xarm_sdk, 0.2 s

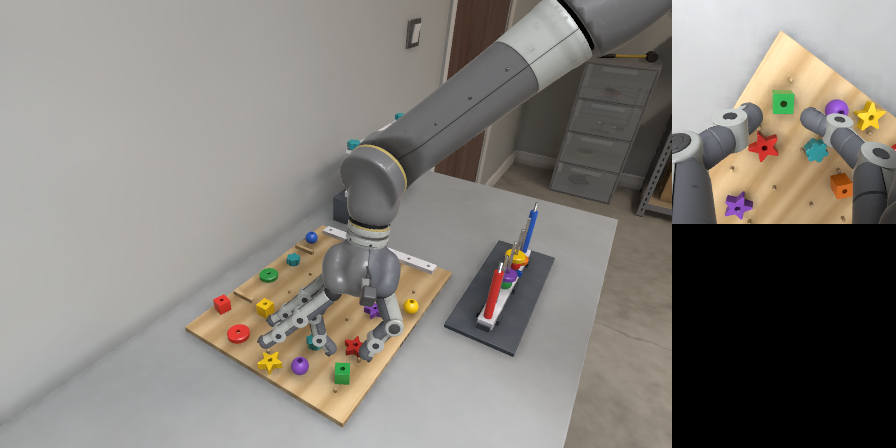R 673 104 85, 3 24 -97, 90 42 13, 34, tips 0 -32 176, 30 122 159, 0 25 178, -30 120 161. Base. Camera 469 536 595, 40 -76 -52, -88 -47 1
arm.set_servo_cartesian([672.6, 104.0, 85.5, 172.5, -11.8, 116.7])
arm.set_gripper_position(188)
arm.move_thumb(0.0, -31.6, 175.6)
arm.move_index(30.3, 122.1, 159.3)
arm.move_middle(0.0, 25.3, 177.6)
arm.move_ring(-30.3, 119.6, 161.5)
base.move(0.0, 0.0, 0.0)

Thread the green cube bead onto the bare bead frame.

arm.set_servo_cartesian([675.6, 108.7, 74.3, 171.9, -11.7, 116.7])
arm.set_gripper_position(191)
arm.move_thumb(0.0, -29.9, 175.6)
arm.move_index(30.3, 125.0, 156.7)
arm.move_middle(0.0, 27.7, 178.3)
arm.move_ring(-30.3, 124.2, 157.8)
